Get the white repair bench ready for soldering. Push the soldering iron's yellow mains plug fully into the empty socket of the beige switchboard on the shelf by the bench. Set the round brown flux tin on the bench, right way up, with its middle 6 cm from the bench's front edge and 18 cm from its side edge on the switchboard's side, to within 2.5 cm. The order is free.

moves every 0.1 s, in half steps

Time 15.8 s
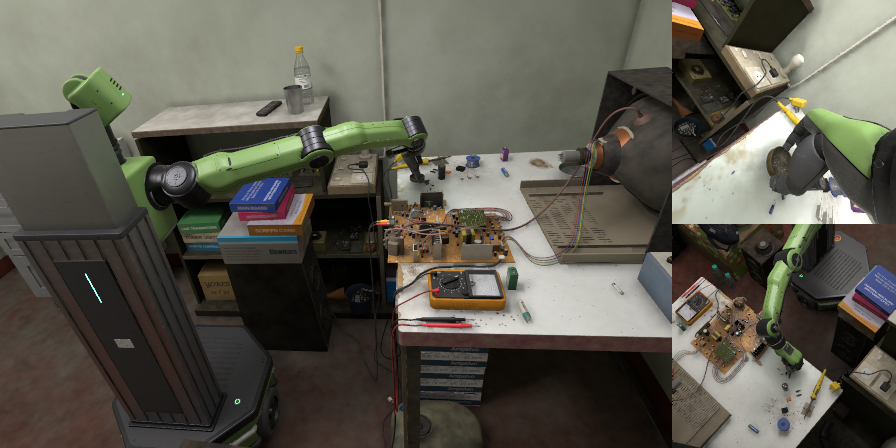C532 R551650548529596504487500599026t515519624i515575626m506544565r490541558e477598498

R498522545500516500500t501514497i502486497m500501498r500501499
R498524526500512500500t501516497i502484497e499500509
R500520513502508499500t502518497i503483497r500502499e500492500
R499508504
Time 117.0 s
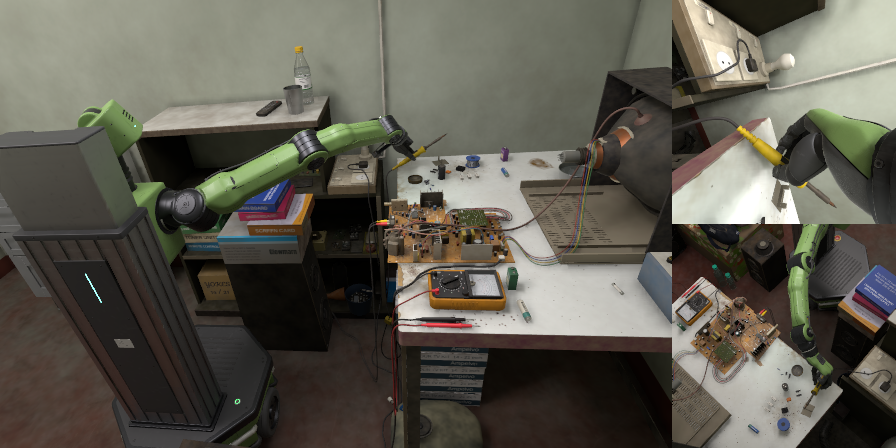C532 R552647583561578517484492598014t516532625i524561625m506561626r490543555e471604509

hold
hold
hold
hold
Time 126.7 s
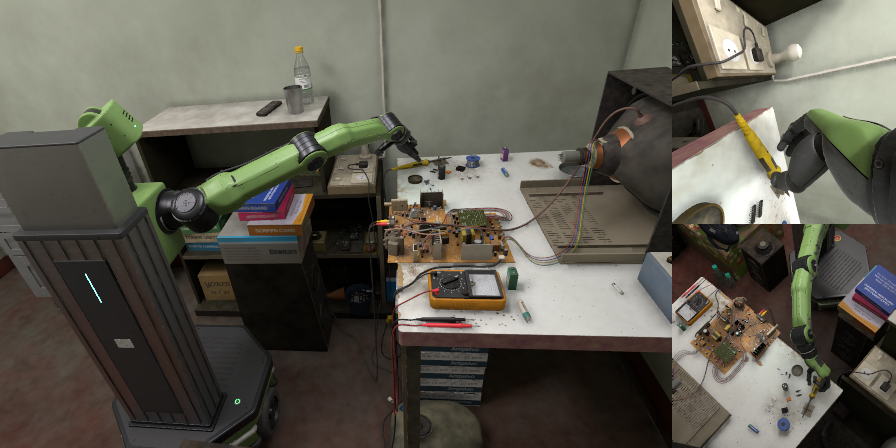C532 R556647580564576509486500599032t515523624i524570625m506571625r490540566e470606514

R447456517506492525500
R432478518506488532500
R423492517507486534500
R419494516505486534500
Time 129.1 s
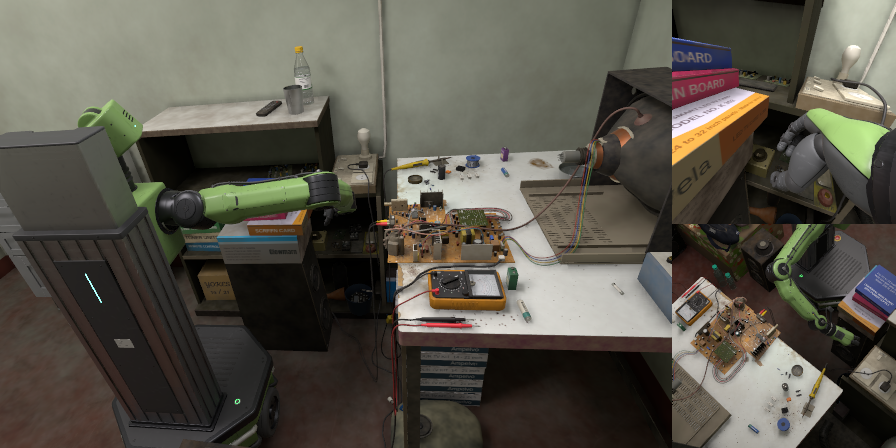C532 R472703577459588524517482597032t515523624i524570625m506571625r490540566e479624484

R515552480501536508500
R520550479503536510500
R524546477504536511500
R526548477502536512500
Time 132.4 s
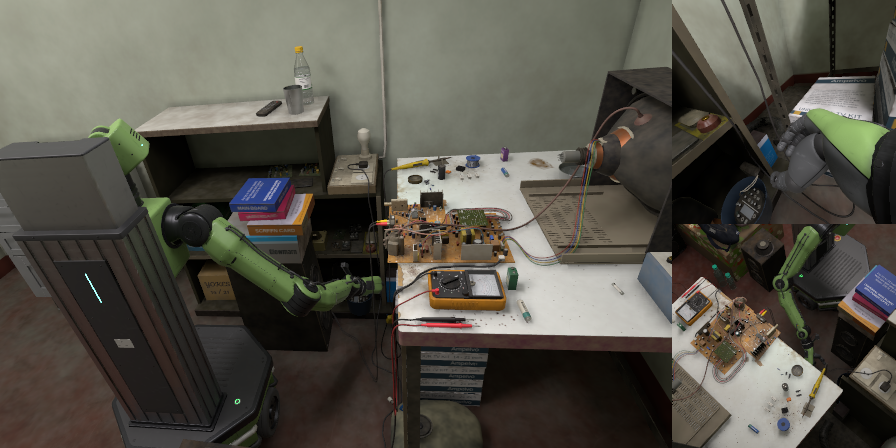C532 R505769556486569571599507512032t515523624i524570625m506571625r490540566e455696465

R498544501e499546503
R501540502e500542500
R500542500e500542500
R500540500e502542499
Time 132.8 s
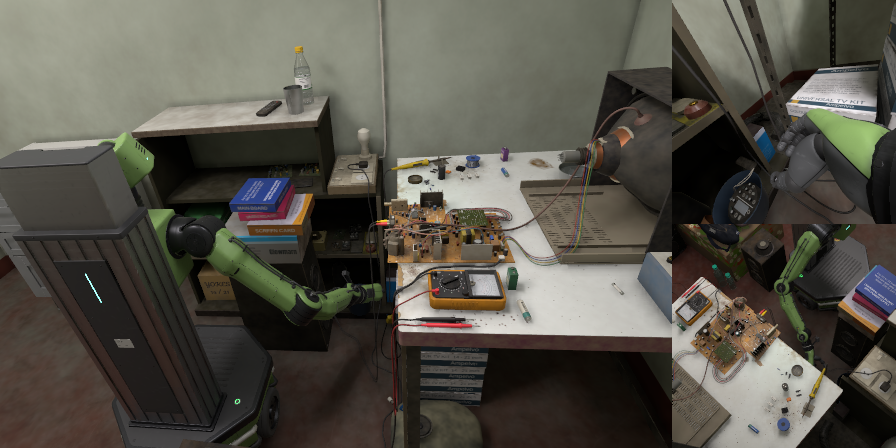C532 R505778557486569571599507512032t515523624i524570625m506571625r490540566e455705465

R500542500e500542500
R500544500e498544501
R500542500e500542500
R500538500e502540499
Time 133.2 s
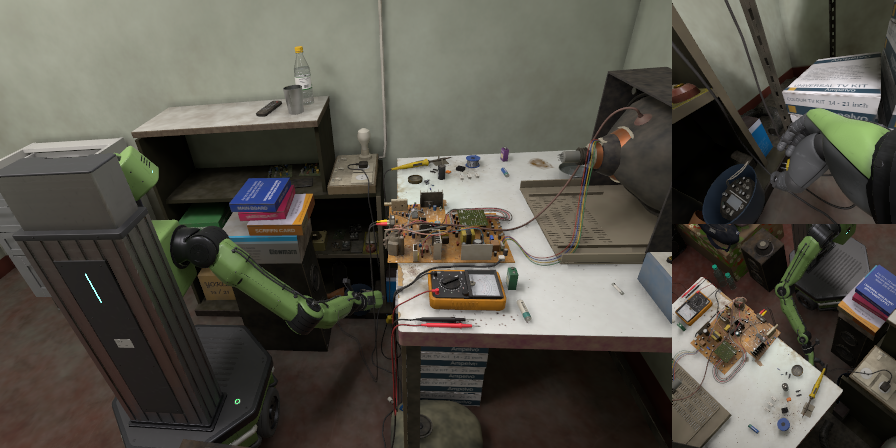C532 R506787557486569571599507512032t515523624i524570625m506571625r490540566e455714466

R500540500e500542500
R500542500e500542500
R500544500e500544500
R500542500e500544500
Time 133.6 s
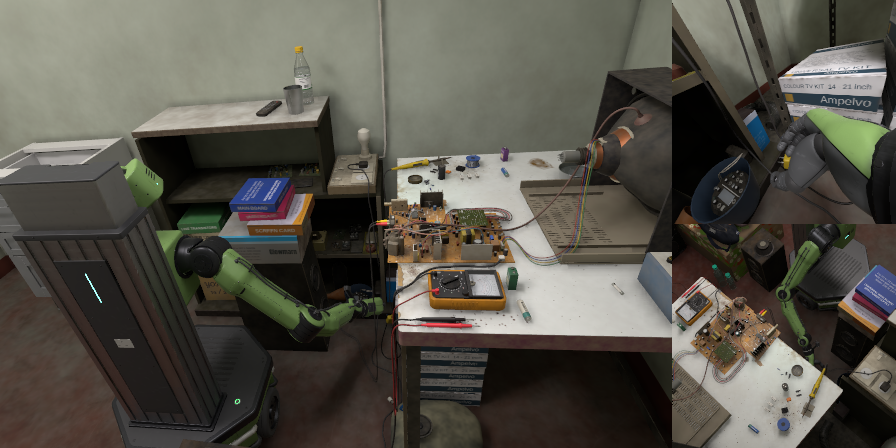C532 R505796557486569571599507512032t515523624i524570625m506571625r490540566e455723465

R500542500e500542500
R500542500e500542500
R500540500e502542499
R500540500e502542499
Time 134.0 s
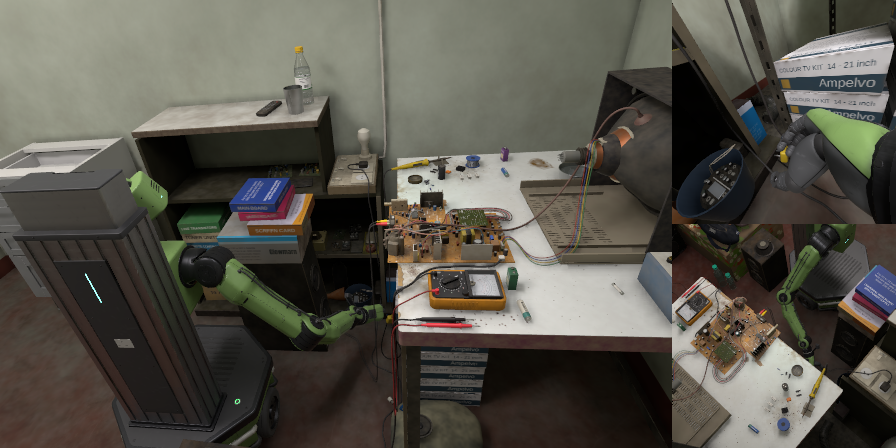C532 R506805557486569571599507512032t515523624i524570625m506571625r490540566e455732465

R500542500e500542500
R500542500e500542500
R500542500e500544500
R500538500e502540499
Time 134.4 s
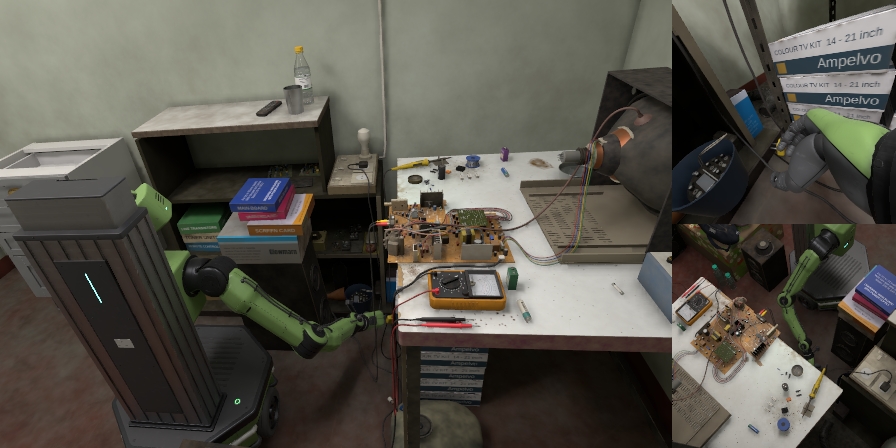C532 R506813557486569571599507512032t515523624i524570625m506571625r490540566e455741465

R500532500e505534496
R500522500e506526494
R500512500e505514496
hold
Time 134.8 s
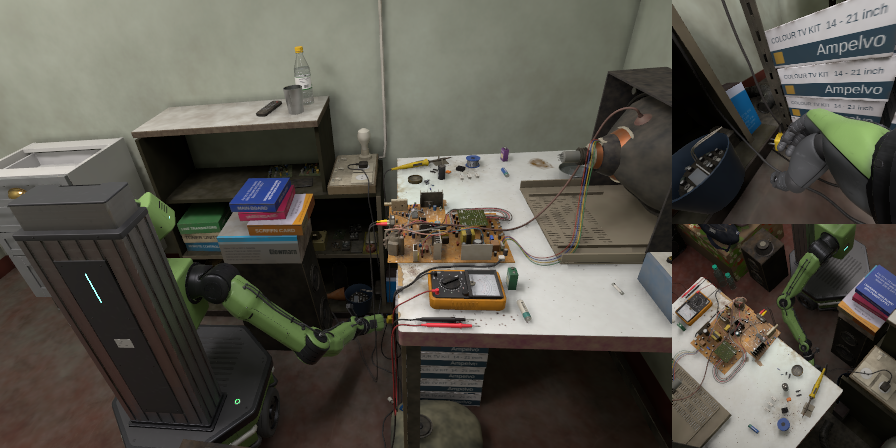C532 R506818557486569571599507513032t515523624i524570625m506571625r490540566e456746465

hold
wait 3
Rt500499500i500501500m500499500
Rt500492502i499509502m499491495
Rt499480502i496522502m499478480
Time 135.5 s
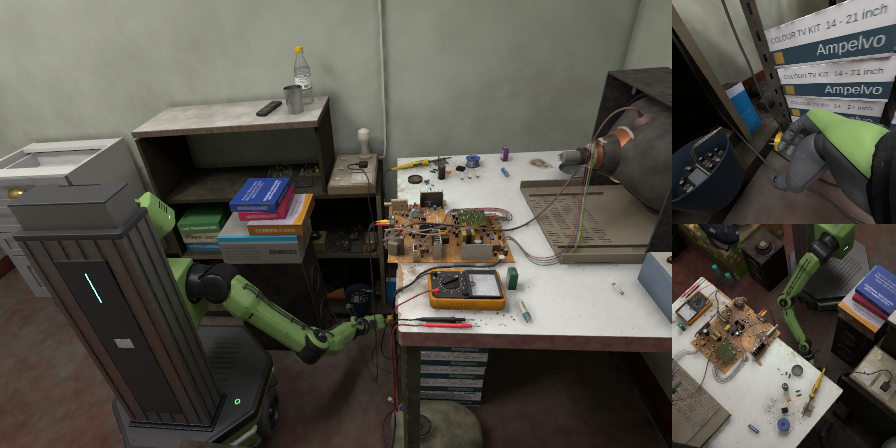C532 R506818557486569571599507513034t515521625i524573626m506568624r490540566e456746465

Rt500471500i494527500m500474461
Rt500473497i493524496m501483461
Ri495514496m501495475
Rm501499490
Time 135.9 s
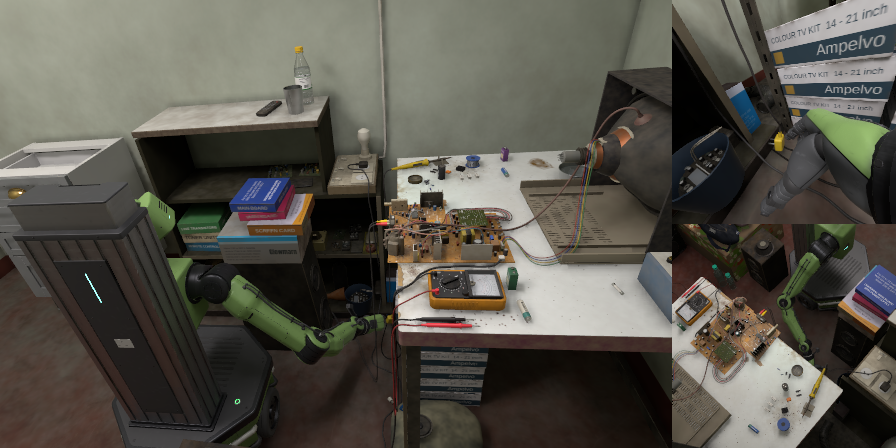C532 R506818557486569571599507512065t515492624i517601625m506543583r490540566e456746465

Rm500500495
Rm500501496
Rt500512501i507509497m499497504
Rt499521502m499504510
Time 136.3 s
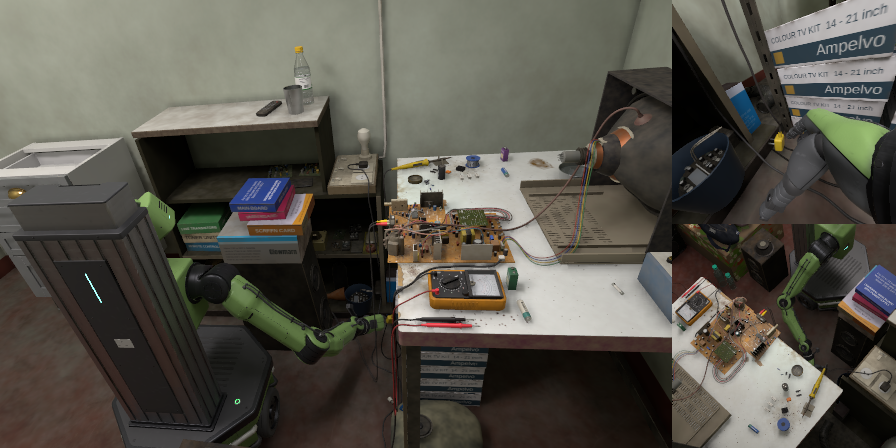C532 R506818557486569571599507512070t515488623i516604624m506543575r490540566e456746465

Rt499535502i505509497m499504510
Rt499534500i502509496m500505510
Rt501529499i501508496m500506510
Rt502522497m500507509
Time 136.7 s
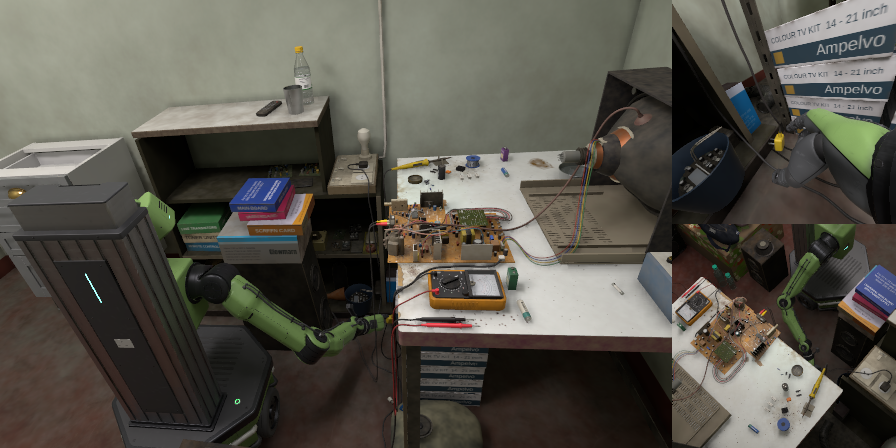C532 R506818557486569571599507512037t514530625i523617619m506547591r490540566e456746465

Rm499508509
Rm500509509
Rm500510508
Rm500511508
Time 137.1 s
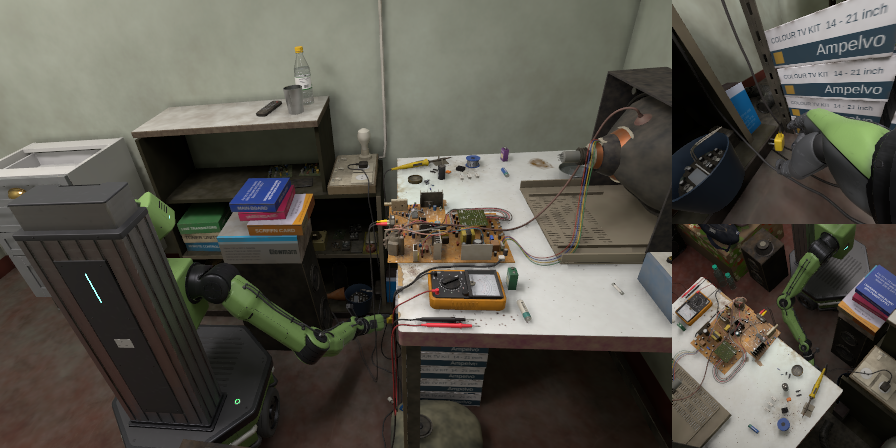C532 R506818557486569571599507512031t516543623i523619618m505559603r490540566e456746465

Rm500512507
Rt500501500m500512506
Rm500513505
R500504500t500499500m500514504
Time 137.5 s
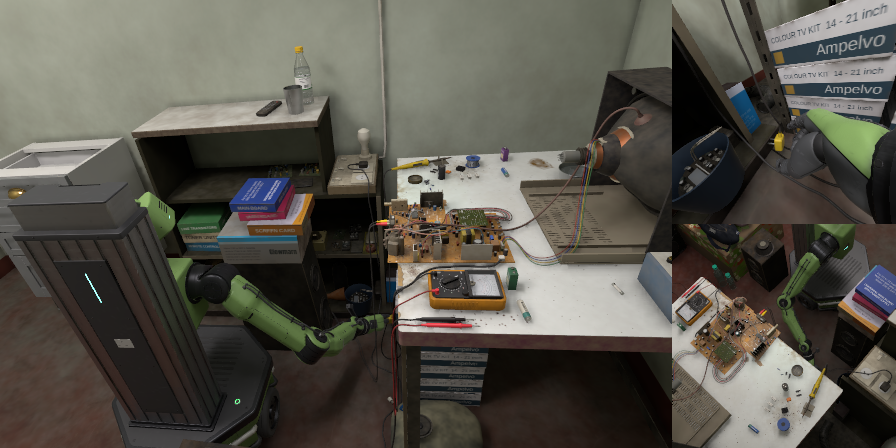C532 R506818557486569571599507512038t516544623i523619618m505574611r490540566e456746465

R500516500t500499500m499514504e500516500
R498534501m499512503e500534500
R498546501m500509503e498546501
R500550500m500507503e495548504
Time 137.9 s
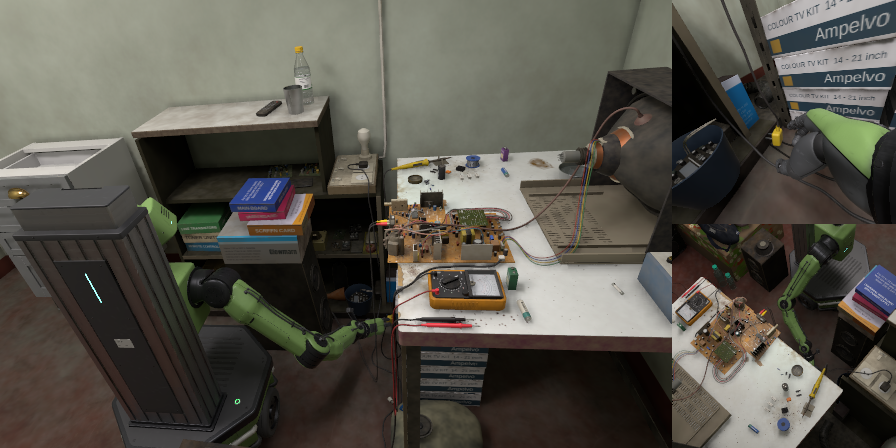C532 R505824557486569571599507512047t516543623i523619618m504591616r490540566e456753465

R500548500m500505503e495548504
R501538502m500505502e502540499
R501520502m500505502e508524493
Rm500505502
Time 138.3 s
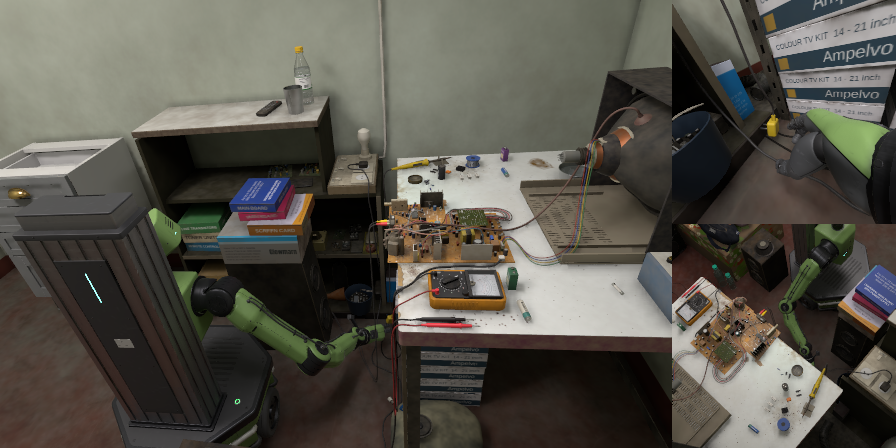C532 R506832557486569571599507512050t516543623i523619618m504597619r490540566e456761465

Rm500505502
Rm500505502
Rm500505502
Rm500505501
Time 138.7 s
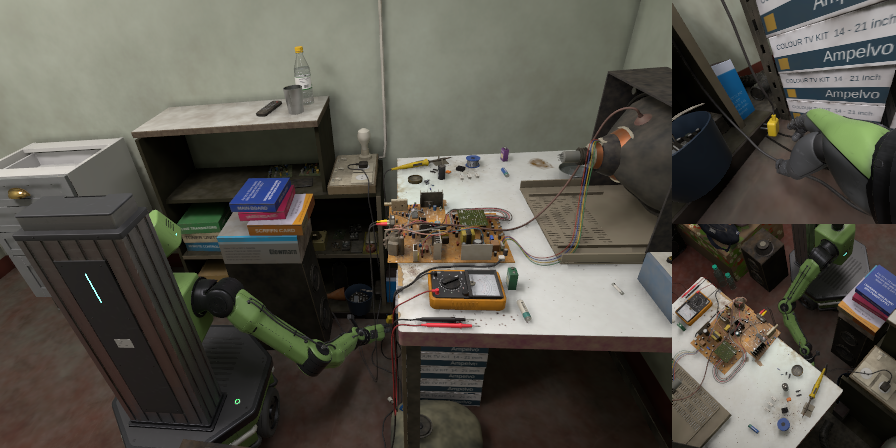C532 R505832557486569571599507513054t516543623i523619618m504605622r490540566e456761465

R509500503505502503500m500506501
R525500511515504506500m500506501
R537498517524506509500m500506501
R540498520529508512500m500506500
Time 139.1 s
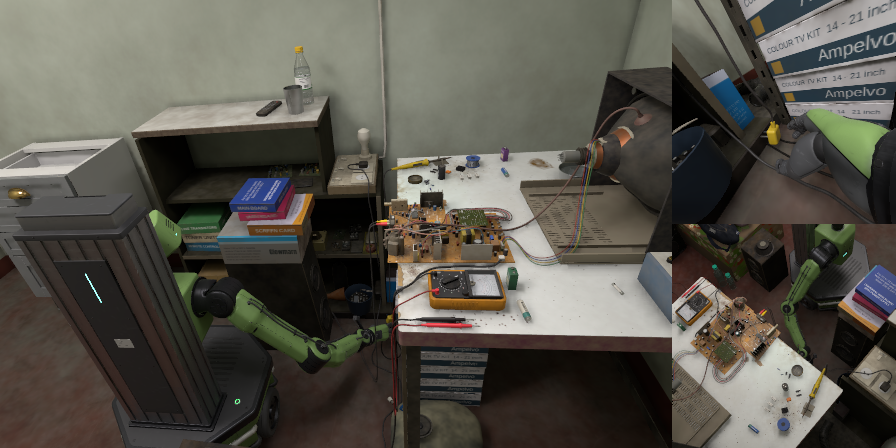C532 R510832559486561578599509511058t516543623i523619618m504612624r490540566e455763469

R540498520530506509500m500506500
R535502522530506507500
R528508522524506503500
R518512523518506496500
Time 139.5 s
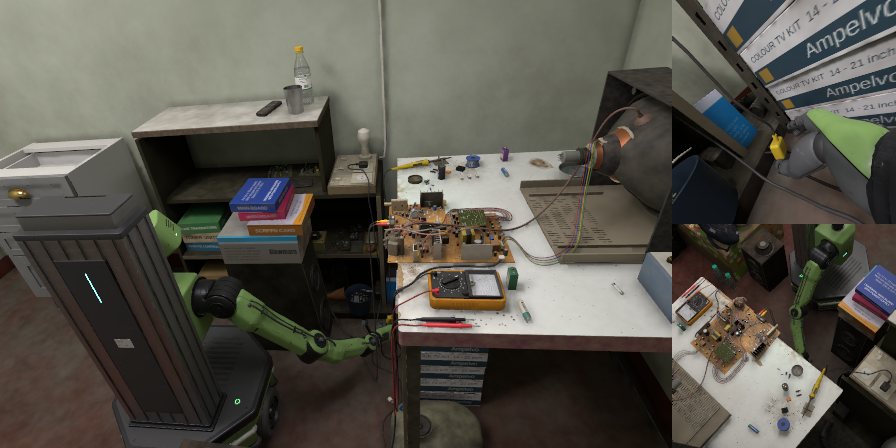C532 R518832564487541590599512509061t516543623i523619618m504618623r490540566e452767482

R510514524511506494500
R502516525504508494500
R500516525501508496500
R501514527497510499500
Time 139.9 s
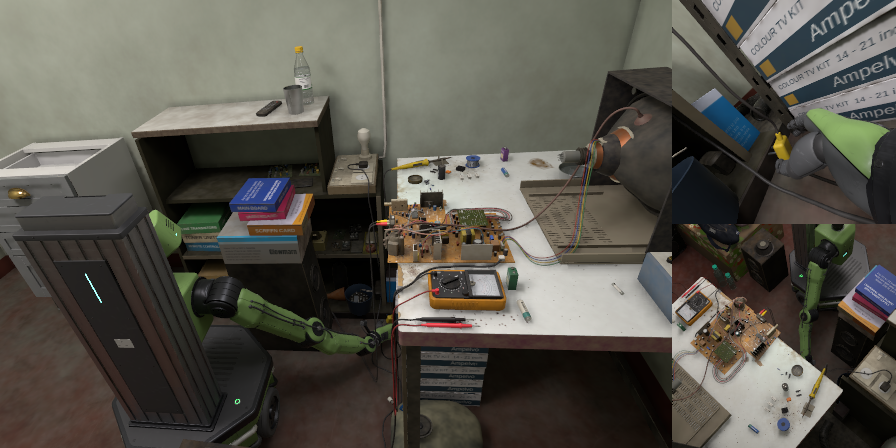C532 R518834569492539592600508505061t516543623i523619618m504618623r490540566e449768498

R500512525494510500500
R501510523492508501500
R501506515494504502500
R500502506
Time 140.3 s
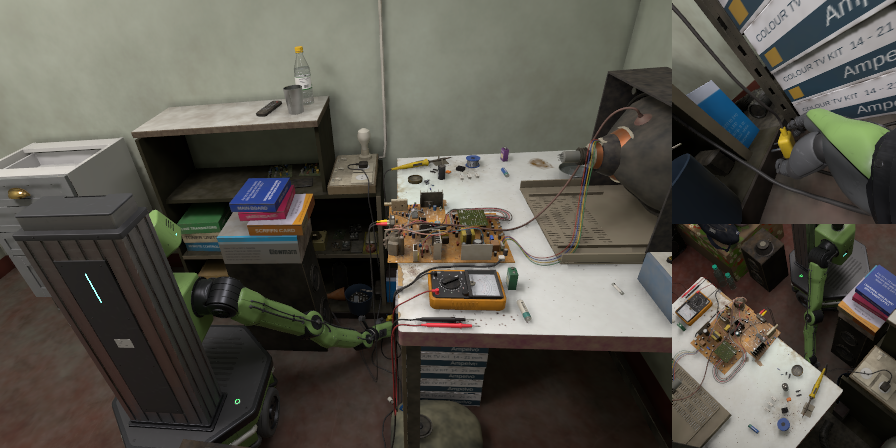C532 R518837573497542591600509499061t516543623i523619618m504618623r490540566e448767506

hold
hold
R501500502497502499500
R504500505
R502498506497500499500
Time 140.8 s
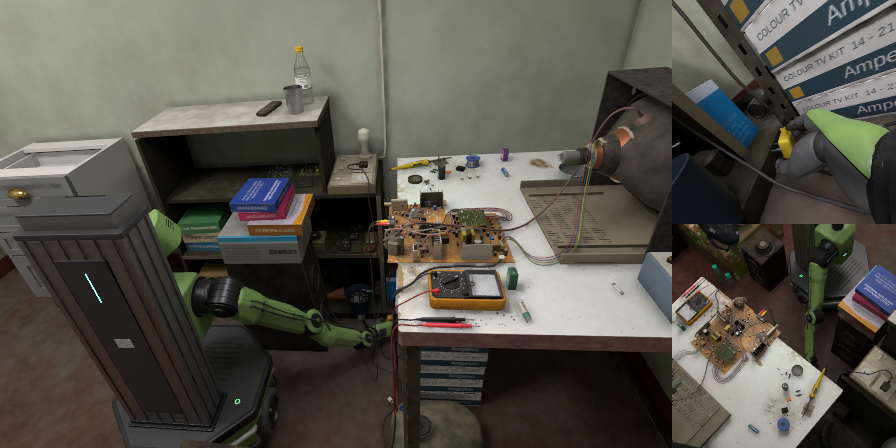C532 R519837574498543590600509498061t516543623i523619618m504618623r490540566e448766507

hold
hold
R499500498
Rt503515493i499492504m500491501
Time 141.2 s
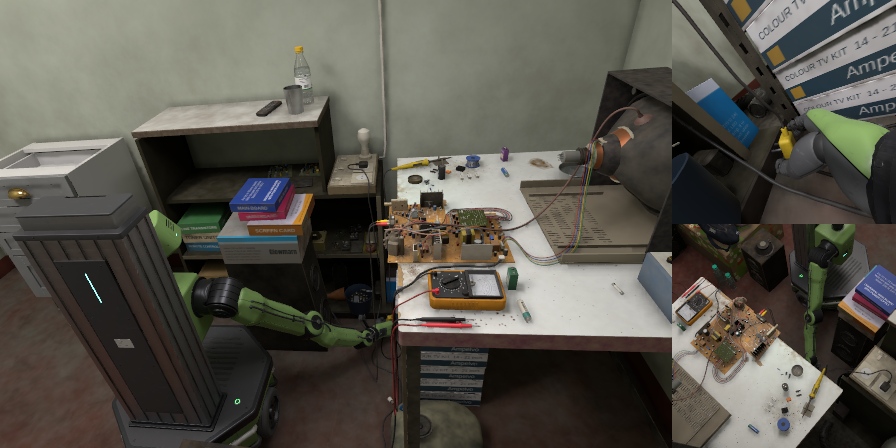C532 R519837574497544590600509499060t516544623i523619618m504618624r490540566e448767506

Rt506527484i498487506m500482504
Rt506525484i499487506m500482504
Rt506522481i500488504m500485501
Rt507525475i500485505m500489500
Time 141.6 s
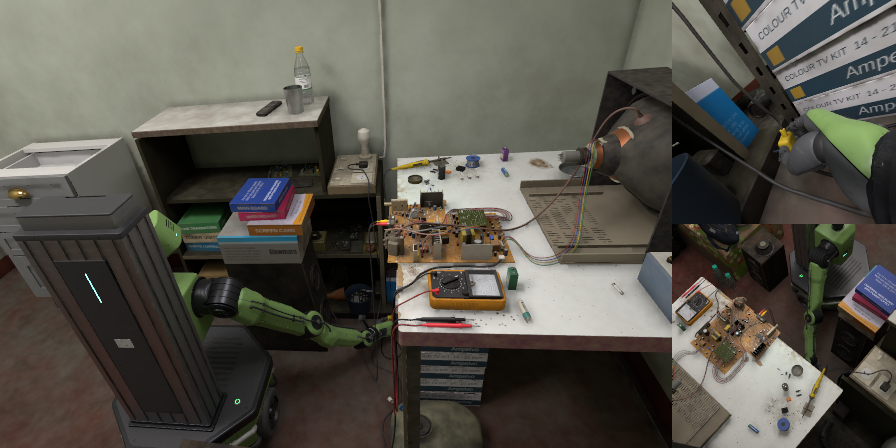C532 R519837574497544590600509499032t521561613i522613621m504602626r490540566e448767506

Rt507527471m500486500
Rt505526469m500482500
Rt503526469i500484506
Rt501525470i501482507m500483500
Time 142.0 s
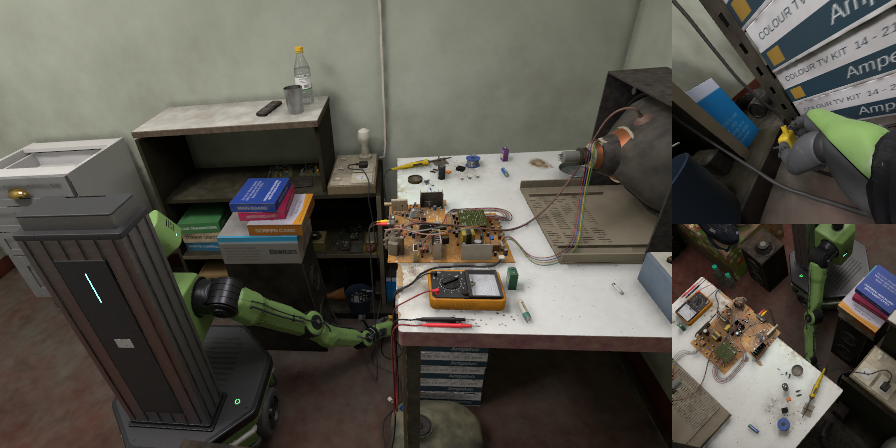C532 R519837574497544590600509499030t525564610i521616619m503602626r490540566e448767506

hold
hold
hold
hold
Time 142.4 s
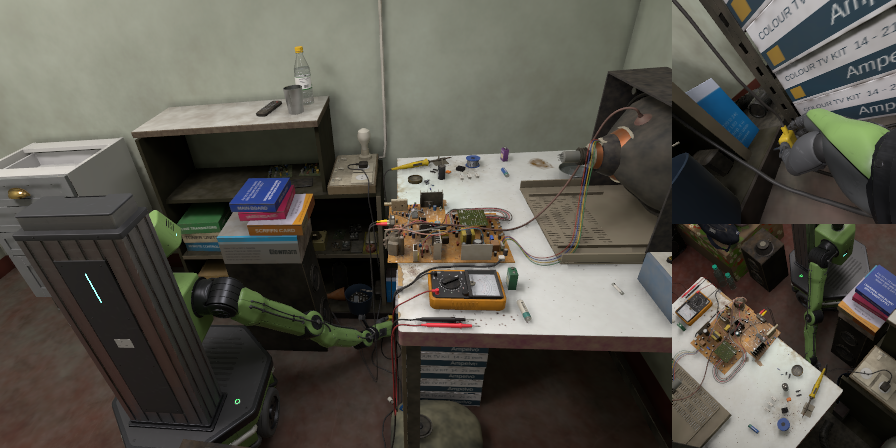C532 R519837574497544590600509499031t523564610i521617619m503602626r490540566e448767506

hold
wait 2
R498494492503494497500
R493488485504488494500
R484480476503480495500
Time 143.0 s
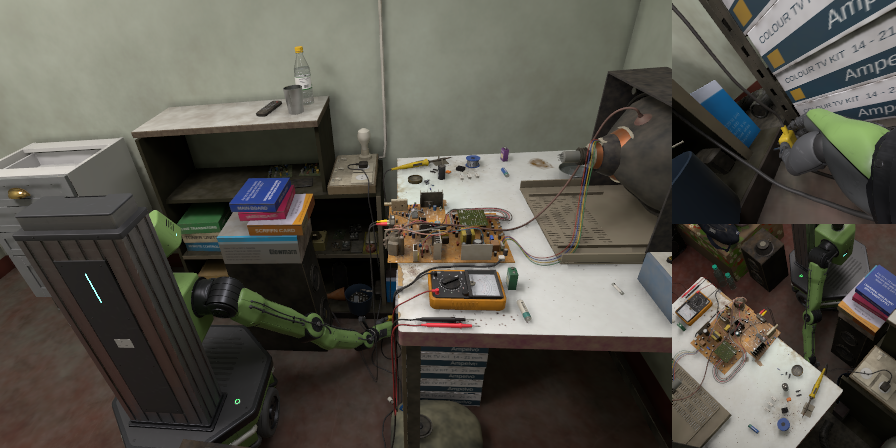C532 R518836573495543590600507502031t523564610i521617619m503602626r490540566e449768502

R474474473501476496500
R468470466495476497500
R466468467490480501500
R461466464484484503500
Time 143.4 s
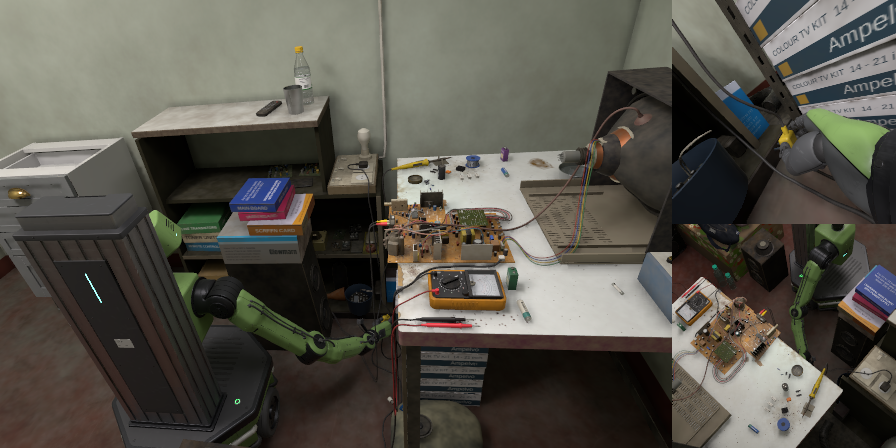C532 R512830566481546587598505518031t523564610i521617619m503602626r490540566e452767479

R458464468482486502500
R461468471479488501500
R464472474481492500500
R470478480484494501500
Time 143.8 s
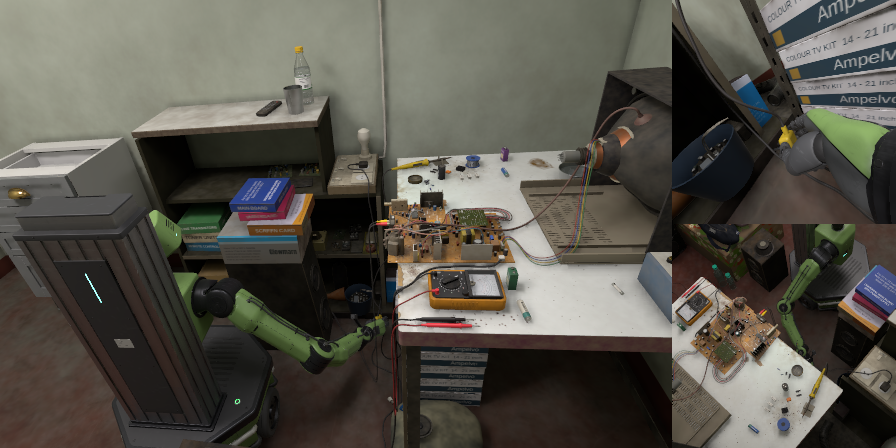C532 R504825560475557578597509524031t523564610i521617619m503602626r490540566e459757463

R478484484487496500500
R489492491
hold
hold
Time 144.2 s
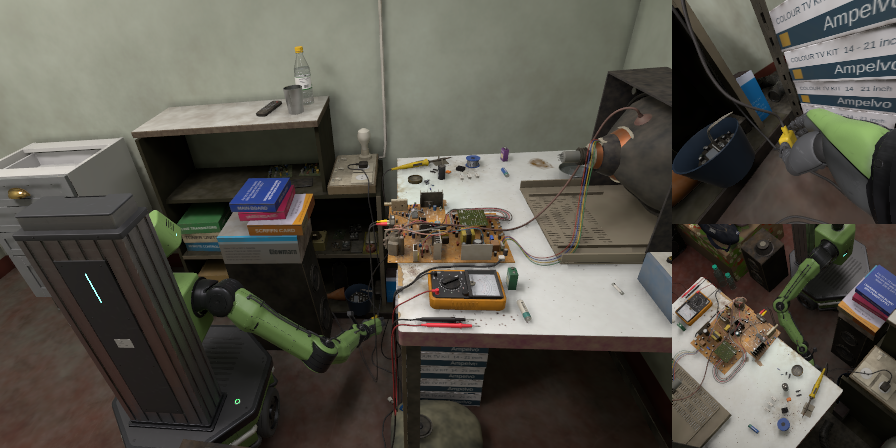C532 R500823557473562573596511526031t523564610i521617619m503602626r490540566e462751460

hold
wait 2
R500498500
R500492500e500492500
R500484500e498484501
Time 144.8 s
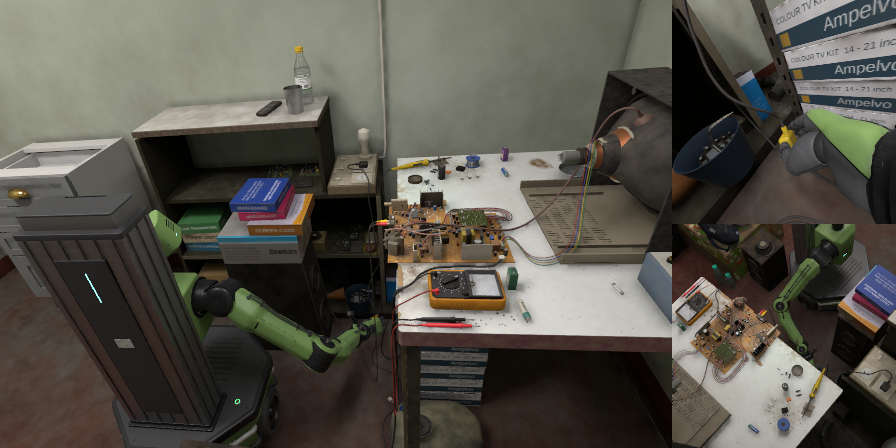C532 R500822557473562573596511526031t523564610i521617619m503602626r490540566e462751460

R500476500e498476501
R498470501e500470500
R498462501e500462500
R500454500e502454499
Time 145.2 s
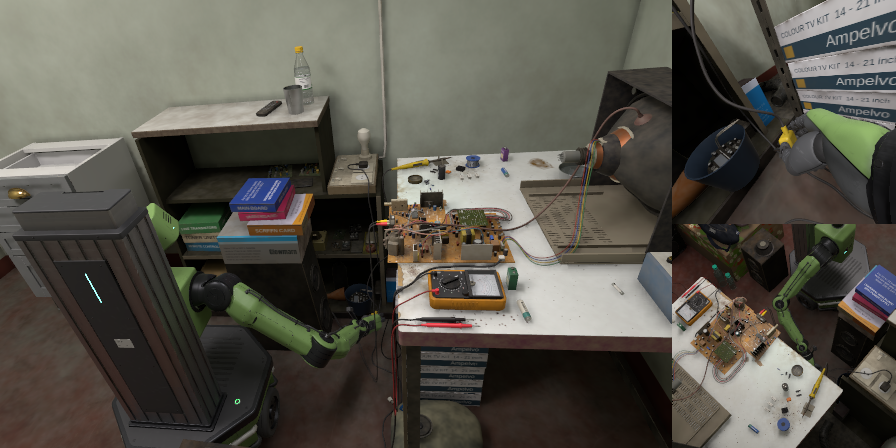C532 R500817557473562573596511526031t523564610i521617619m503602626r490540566e462745460

R499448498e506446498
R499442498e508440499
R500446500e506444500
R500450500e502452499
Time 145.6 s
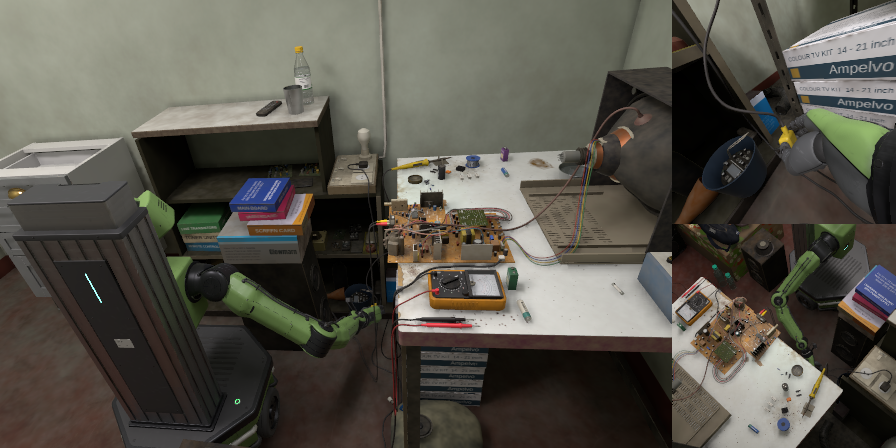C532 R500804557472563573596512526031t523564610i521617619m503602626r490540566e463733460

R499452498e502452499
R499452498e502452499
R498454501e500456500
R498454501e498456501
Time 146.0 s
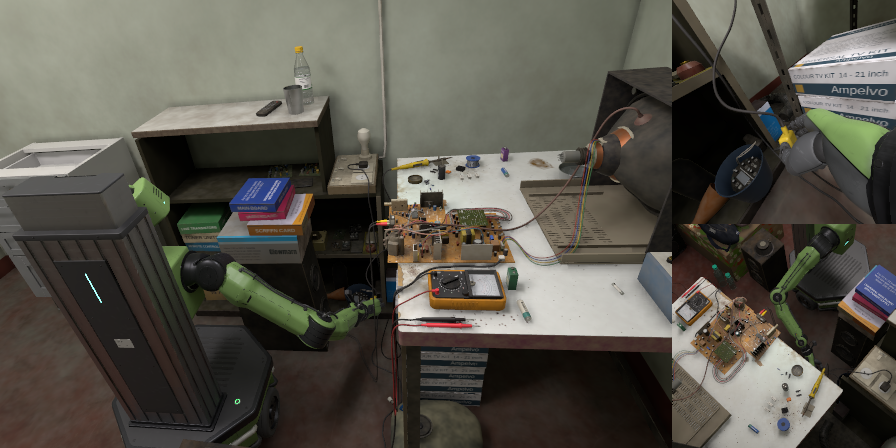C532 R500794557472562573596512526031t523564610i521617619m503602626r490540566e463723460

R500454500e500454500
R499452498e502454499
R499452498e502452499
R500452500e502452499
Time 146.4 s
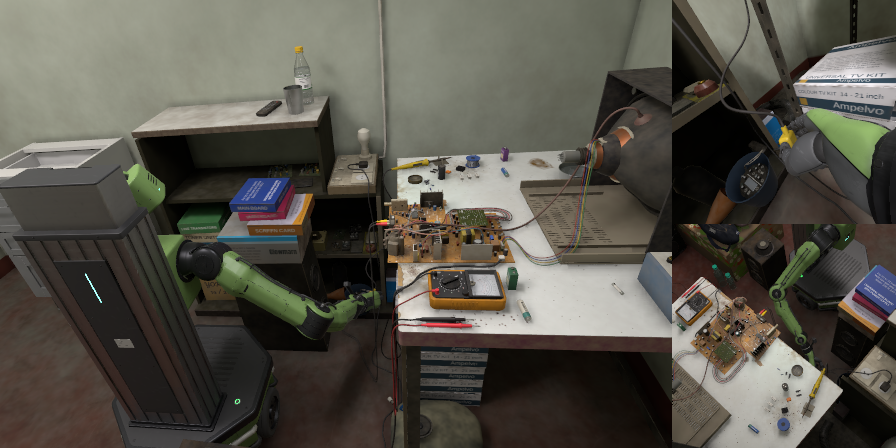C532 R500785557472562573596512526031t523564610i521617619m503602626r490540566e463713460

R500452500e502452499
R500452500e502452499
R499450498e502452499
R499452498e502452499
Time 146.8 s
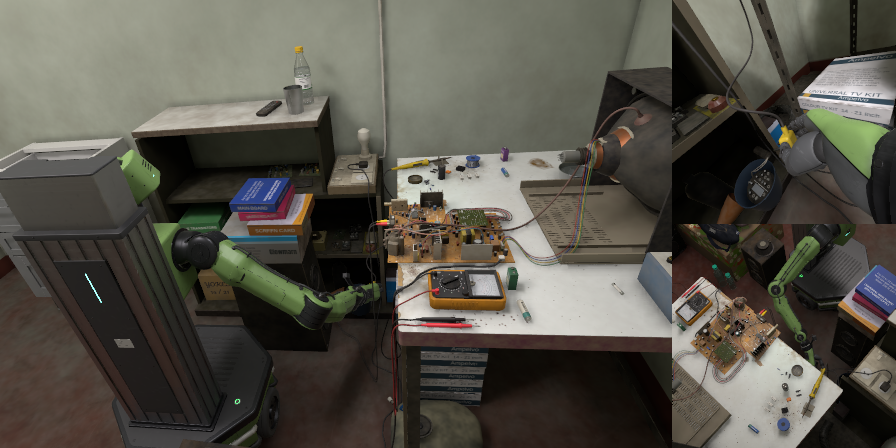C532 R500774557472562573596512526031t523564610i521617619m503602626r490540566e463703460

R500452500e500454500
R500454500e500454500
R498454501e500454500
R497452499e502452499
